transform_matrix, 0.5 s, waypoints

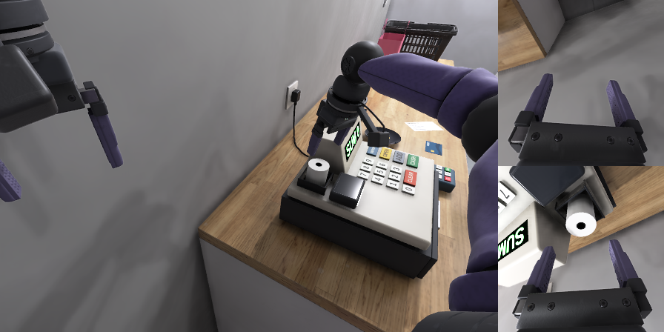R 375 -440 234, 19 -1 -98, 6 100 0, 68. L 327 -14 392, 0 0 -100, 0 100 0, 68. Camera 98 -52 525, 65 -44 -62, -56 -83 0
right matrix: -0.980 0.060 0.191 0.375 0.058 0.998 -0.012 -0.440 -0.191 -0.001 -0.982 0.234; gripper: 0.068
left matrix: -1.000 -0.001 -0.003 0.327 -0.001 1.000 0.003 -0.014 0.003 0.003 -1.000 0.392; gripper: 0.068

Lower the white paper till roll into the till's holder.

right matrix: -0.980 0.059 0.189 0.375 0.058 0.998 -0.012 -0.439 -0.189 0.000 -0.982 0.246
left matrix: -1.000 -0.001 -0.001 0.328 -0.001 1.000 0.002 -0.014 0.001 0.002 -1.000 0.392
